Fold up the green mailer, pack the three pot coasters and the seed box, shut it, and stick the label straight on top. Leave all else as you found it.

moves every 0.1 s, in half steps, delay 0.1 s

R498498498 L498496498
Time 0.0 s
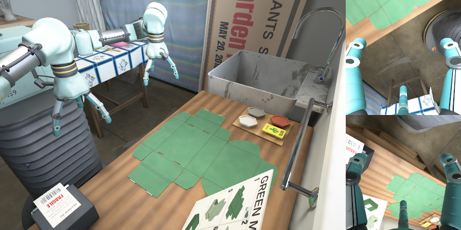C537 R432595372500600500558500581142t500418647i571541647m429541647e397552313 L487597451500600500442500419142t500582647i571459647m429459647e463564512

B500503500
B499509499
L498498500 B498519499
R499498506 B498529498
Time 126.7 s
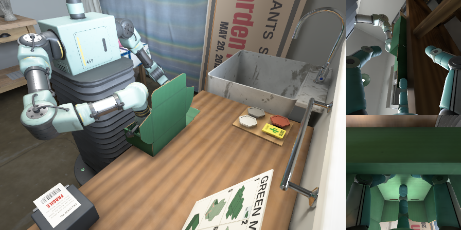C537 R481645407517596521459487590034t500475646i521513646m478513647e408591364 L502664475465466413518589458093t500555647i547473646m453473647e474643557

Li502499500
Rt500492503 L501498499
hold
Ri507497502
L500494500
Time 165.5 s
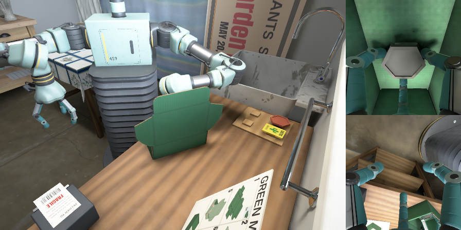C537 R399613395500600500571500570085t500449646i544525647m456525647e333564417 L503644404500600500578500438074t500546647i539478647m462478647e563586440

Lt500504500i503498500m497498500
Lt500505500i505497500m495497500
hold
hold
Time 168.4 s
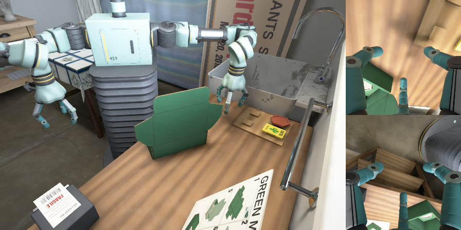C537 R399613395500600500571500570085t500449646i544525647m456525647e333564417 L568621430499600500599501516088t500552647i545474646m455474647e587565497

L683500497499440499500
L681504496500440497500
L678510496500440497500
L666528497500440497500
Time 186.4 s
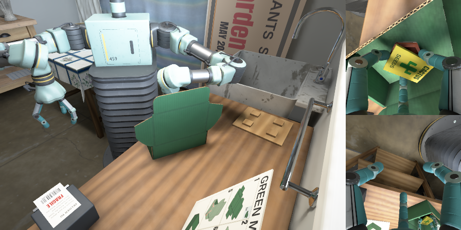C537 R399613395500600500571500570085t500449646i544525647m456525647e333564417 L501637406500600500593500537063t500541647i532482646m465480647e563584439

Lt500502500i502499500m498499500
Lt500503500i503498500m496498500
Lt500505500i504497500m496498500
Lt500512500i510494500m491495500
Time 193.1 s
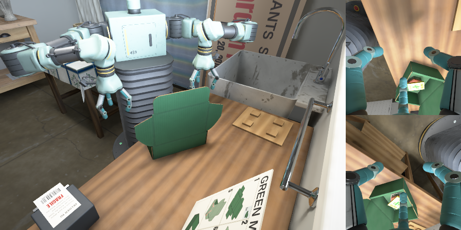C537 R445613410500600500548500588085t500449646i544525647m456525647e375564412 L536611455500600500595500468086t500552646i544475647m456474646e590562498

E404492
E440495
hold
hold
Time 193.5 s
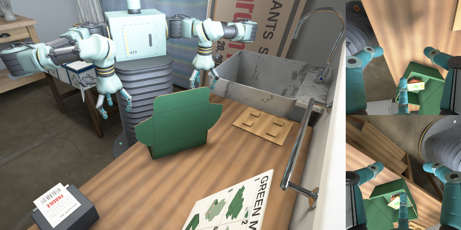C537 R445613410500600500548500588085t500449646i544525647m456525647e375564412 L536611455500600500595500468086t500552646i544475647m456474646e590562498

hold
hold
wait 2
R510488482503492493500t500501500i499499500m501499500 L507490479497506507500t500499500i499500500m501501500
R523476460506484485500t500507500i492495499m508495499 L515480450494514515500t500495500i494503500m506504500
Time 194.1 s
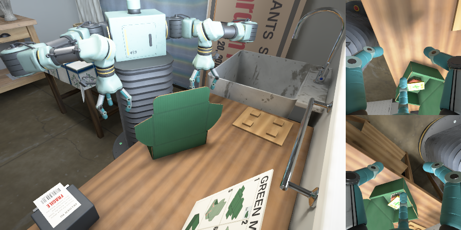C537 R445613410500600500548500588085t500449646i544525647m456525647e375564412 L536611455500600500595500468086t500552646i544475647m456474646e590562498

R535466437508476475500t500504500i497498500m503498500 L526468413490524524500t500497500i497501500m503502500
R543460425510472472500t500508499i490494499m510494499 L535460387487532531500t500497500i497501500m503502500
R546458417511470470500t500518497i479488495m521488495 L541454367484538537500t500494500i493504499m507504499
R546456415511470468500t500504500i495497500m505497500 L544450356481542540500t500495500i496503500m504503500
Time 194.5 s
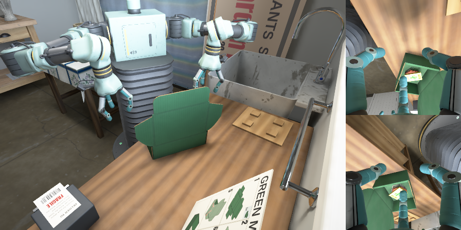C537 R450609401511599505537491593068t500457646i536521646m464521646e376563412 L539606442488599497590510457078t500548646i541476647m460477646e590562498

R547456414511468468500t500498501i504502501m496502501 L546450350480542542500t500495500i496503500m504502500
R547456414511468468500t500495502i508504503m492504503 L546450350480542542500t500495500i496502500m504502500
R547456414511468468500i504502501 L541454361481540540500i496502500m504502500
R549456414511468468500t500504500i498499500m502499500 L535462376483536536500t500495500i496502500m504502500
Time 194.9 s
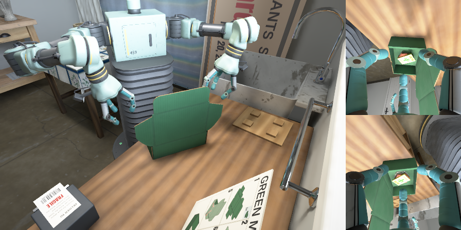C537 R458603389525596515519480596063t500460647i534519647m466519647e380563410 L545599420465594494575524438065t500541646i535480646m466480646e586561491

R548458416511468468500t500507499i490495498m510495498 L519484404487526527500t500499500i498501500m501501500
R548464423510470467500t500503500i497499500m503499500 L503504432490518519500t500495499i494503499m506503499
R547482440507476473500t500507499i491495498m509495498 L495514461t500499500i499501500m501501500
R542502461504482480500t500499501i503501501m497502501 Lt500495499i495503499m505503499
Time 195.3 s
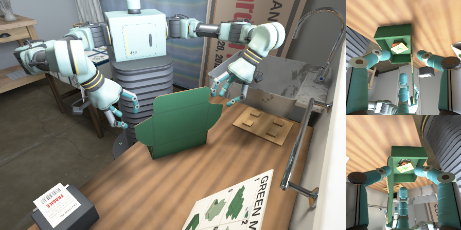C537 R466597376537589526500472596052t500465646i529517646m471517646e391560408 L548597405451587494561529426055t500536646i530482646m470482646e577559479

R531512483t500498500 L495504496497502501500t500500501i501499501m498499501
hold
Rm498501500
Ri501501500
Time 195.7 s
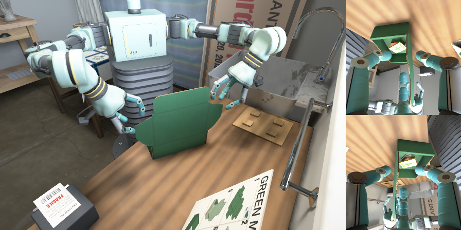C537 R470598372541586530492471595055t500464646i530517647m469518647e399560407 L547598403450586494560529425054t500536647i530483647m470483646e576560477

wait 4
R500498504
hold
hold
R509514510 L488516502
R516532518 L478532501
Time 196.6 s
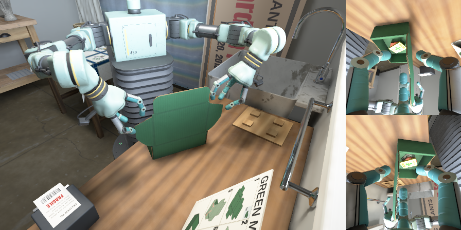C537 R471598372541586529492471595056t500464646i531518647m469518647e399560407 L547598403450586494560529425056t500536647i531482647m469482647e576560477

R523546523 L470548500
R525550523501502498500 L468550499500498500500
R519536521500516500500 L471536501498482499500
R515520521500534500500 L474520504498466499500
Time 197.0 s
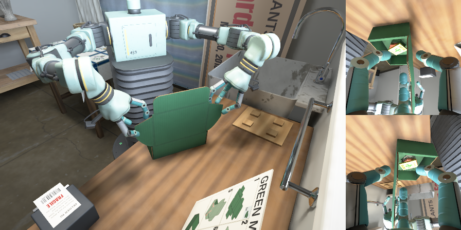C537 R474604375541586529492471595056t500464646i531518647m469518647e399564407 L544604403450586494560529425056t500536647i531482647m469482647e576564477

R509506519499548502500 L480506507498452499500
R509498519499556502500 L482500507501444498500
R508496516499558502500 L482496507501442498500
R508496516500560500500 L482498506501440498500
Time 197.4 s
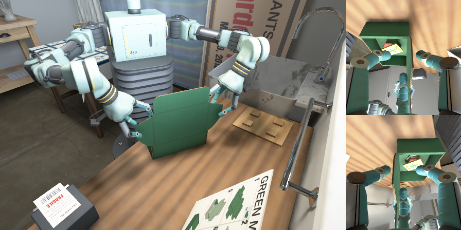C537 R476607377545587523507471596056t500464646i531518647m469518647e394570407 L541607403452587485571528436056t500536647i531482647m469482647e579569481

R509498515500560500500 L482496506500440500500
R508498516499560502500 L482498506500440500500
R508496516499560502500 L482496506500440500500
R509496519499560502500 L480496507501440498500
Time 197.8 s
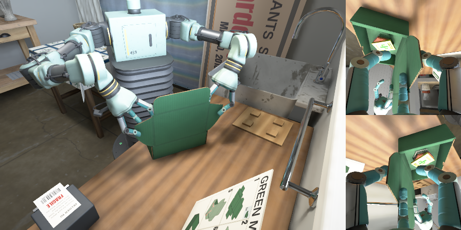C537 R477607378549587506539472588057t500463646i531518647m469518647e389573408 L539607403461587471589527463056t500536647i531482647m469481647e582572486

R509496519499560502500t500501500e499518502 L478496506501440498500m499501500
R511496520499560502500t500502500 L478496506501440498500t500498499m498501500
R511496520499560502500 L475496507501440498500
R514498523500560500500t500503500m498499500 L475496507503440499500m496501500
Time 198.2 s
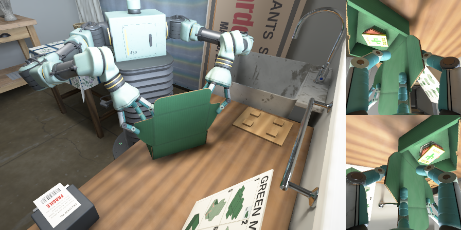C537 R479607380547588492561473574057t500462647i531518647m470518646e387575409 L537607403471588462596526488056t500538647i531482647m471481647e583573487

R518496529500560500500m497499500 L466496509503440499500
R525498539500558500500 L455496509503440499500t500497499m495501500
R541496548501558503500t500503500 L437496506501442498500
R557496555501556503500m497500501 L422496500501444498500m495499501
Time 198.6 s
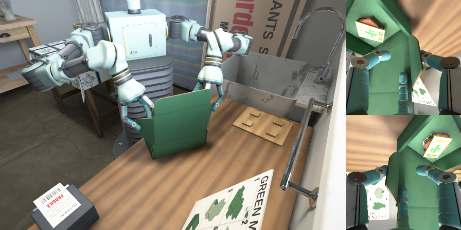C537 R481606383541588477583474550056t500463647i531518647m470517646e390575408 L533606404486588455594525521055t500537647i531482647m471483646e582573484

R565496547499548502500m499501501 L422496489500452500500
R559494536500536500500m501501500 L435494485500464500500
R525486523500512500500 L467484501500488500500t500496500
R485472515501488498500 L502468527500514500500m498498500
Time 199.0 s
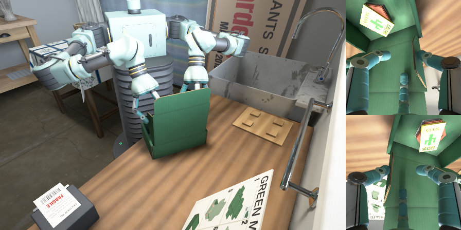C537 R488606389533589468593476529058t500463647i531518647m467518647e402573407 L524606403498588453587525543057t500537646i531482647m468483647e574571475

R444452509501464498500t500504499 L537446550499542502500
R422434504502448496500t500503499 L561428562498558504500t500499500i502499500m500498500
R422422500503442493500 L569426553500556511500
R434418496507444488500t500498499i503502500m498501500 L565434536502542520500t500503500i503498500m499499500
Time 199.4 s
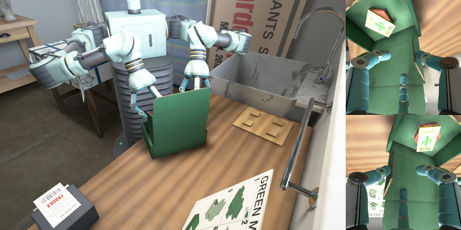C537 R486603391535589470591475533056t500465647i531518647m468518647e397571407 L524602406495588453589525537057t500535647i531482647m466482647e579568480

R464414493518460477500t500497499 L557450513506518533500t500506500i504498500m498498500
R491414490530476469500t500495500m497501500 L548464499510498543500t500504500i502499500m499499500
R515412489540488462500t500495501i503502500m496502500 L542472487512484549500t500507500i506497500m495497500
R529414488543496460500t500495501i503502500 L540476482513478551500t500504500i503498500m497499500
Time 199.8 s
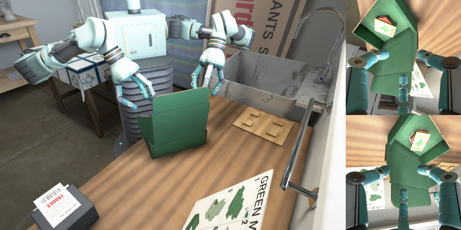C537 R478589391549586487576464554061t500462646i534520647m467519647e386569409 L533592412474587458591537520064t500540647i535480647m465480647e585568490

R537422485546498463500t500495500i504502500m496502500 L538478481513476551500t500508500i507496500m493496500
R541436480550500469500m497502500 L539480480513474551500t500503500i503499500m497498500
R542456472556502487500t500496500i504502500m496502500 L538480481515474552500t500508500i507496500m493496500
R547474466562502502500t500496500m497502500 L537482479515474552500t500503500i503498500m497498500
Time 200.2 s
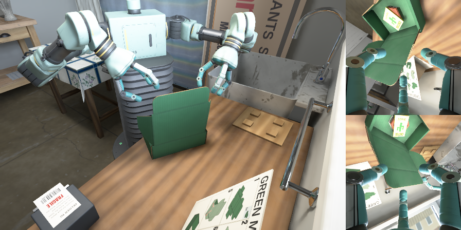C537 R483577389565576507566439544070t500457646i537522647m463521647e390570408 L539589409457581460575557533077t500547647i540477647m460477647e586572492

R547488461563502516500t500496500i503502500m497502500 L534484482514476549500t500509500i508495500m492495500
R547500461561500521500 L529486482513476547500
R537502468549500518500t500499500 L524488484511476546500t500507500i507496500m494496500
L520490483512476549500t500505500i505497500m495497500
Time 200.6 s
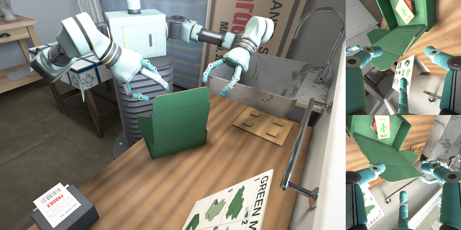C537 R490575384562572531568431523078t500452646i540523647m460523647e404564406 L544587405442570459554571546093t500555647i547473647m453473647e586576492

R509498493515502506500 L509498478510478543500t500505500i504498500m496498500
L492510468508484534500
R497498501 L481514468505490519500
L482512475
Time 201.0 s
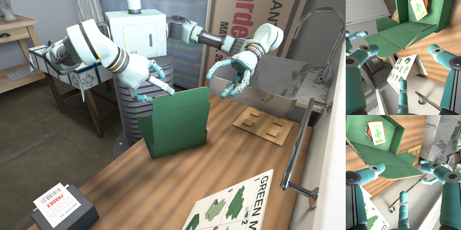C537 R493575382559570540572432513079t500452646i541524647m459524647e414559407 L546586402432559455531578555104t500561647i552470647m448470647e585582492

hold
Ri501500500
hold
L497498503500500500500
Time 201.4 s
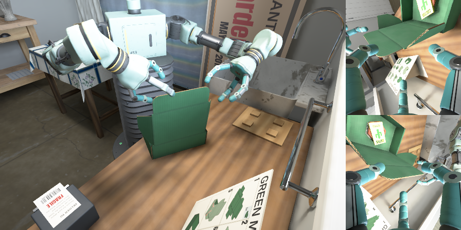C537 R493575381559570540572432513079t500452646i541524647m459524647e414559407 L544588398431556455526578557105t500561647i552470647m448470647e583583490

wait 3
R497498503
R496498505
hold
hold
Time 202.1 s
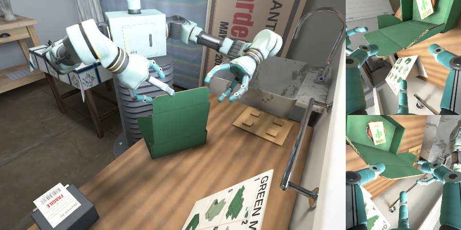C537 R493575381559570540572432513079t500452646i541524647m459524647e414559407 L544588399431556455526578557105t500561647i552470647m448470647e583583490

R497498503
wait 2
R515518517
R529540530498502499500t500501500i499500500m501499500
R540556539491502496500m501500500
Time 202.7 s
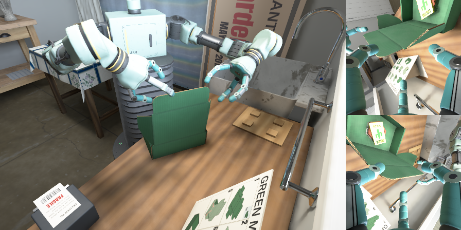C537 R493575382559570540572432513079t500452646i541524647m459524647e414559407 L544588399431556455526578557105t500561647i552470647m448470647e583583490

R539556540483502493500t500504500i497498500m503499500
R527542533471502488500t500508499i490494498m510494498
R515526526459500483500t500503500i497498500m503498500
R503516519450500479500t500506499i493496499m507496499
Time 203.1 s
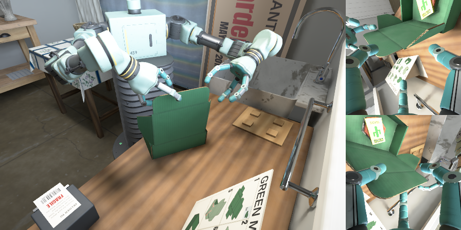C537 R499584387561571535571432517071t500456646i538522646m463522646e412568407 L544588399431556455526578557105t500561647i552470647m448470647e583583490

R498510514445500477500t500514497i484491496m516491496
R496510514443500476500t500502500i497498500m503498500
R497508512443500476500t500510498i488493497m512493497
R497510512445500477500t500497502i505503502m494503502
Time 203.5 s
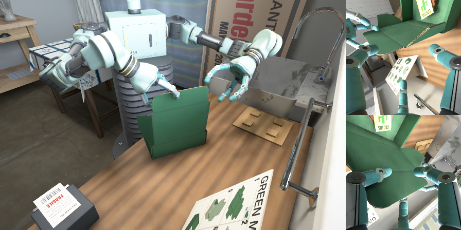C537 R500587388568571516564431535046t500467645i526515644m474515644e403576407 L544588399431556455526578557105t500561647i552470647m448470647e583583490

R496510514445500477500m495503502
R496512516442500478500m493505502
R495516517440500477500t500496501i503502501m496504501
R493520521440496473500t500496501m499503501
